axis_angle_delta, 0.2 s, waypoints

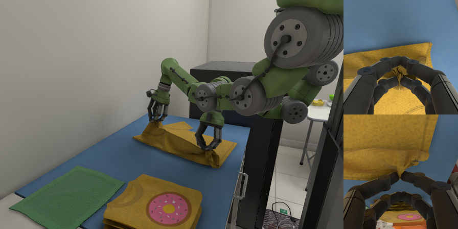R 345 9 83, 7 45 -89, -99 14 0, 0, tips 18 -9 143, 18 7 143, -18 5 143, -18 -5 143. L 629 -78 128, 25 20 -95, 91 -39 16, 0, tips 18 4 147, 18 -5 148, -18 -9 145, -18 7 144. Base. Camera 161 702 488, 41 -84 -35, -90 -43 -1

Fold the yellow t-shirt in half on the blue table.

right position: -0.2 -0.5 -0.4; rotation: 0.85 -0.20 -0.49 0.1; thumb: 0.0 2.3 -1.3; index: 0.0 -3.3 -2.2; middle: 0.0 -3.2 -2.2; ring: 0.0 3.2 -2.2
left position: 0.0 -1.1 -1.5; rotation: 0.27 -0.18 -0.94 3.1; thumb: 0.0 -3.0 -2.1; index: 0.0 4.5 -3.6; middle: 0.0 3.8 -2.6; ring: 0.0 -3.7 -2.6
base: 0.0 0.0 0.0
